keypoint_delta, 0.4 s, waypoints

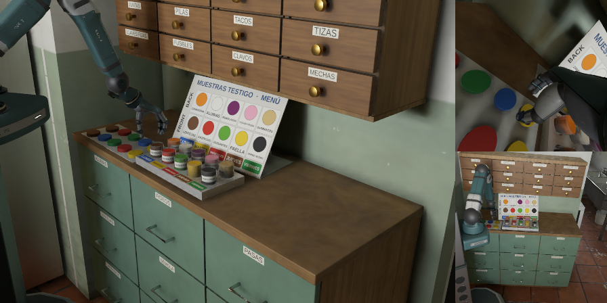R -275 597 1629, 0 100 0, 81 0 58, 57, tips 15 11 124, 21 83 126, 4 83 125. Base. Camera 1500, 0 38 92, 100 0 0

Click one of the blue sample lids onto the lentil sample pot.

R473513523499501496500500509t500499500i500500500m500500500 B500500500
